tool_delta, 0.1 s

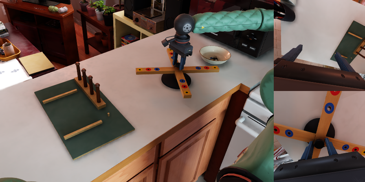R 214 648 1023, 0 100 0, -55 0 83, 39. L -519 412 586, 0 100 0, 73 0 69, 110. Camera 1655, 1 62 78, 100 -2 0

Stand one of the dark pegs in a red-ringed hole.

R500499500500500442500 L500500500500500500500
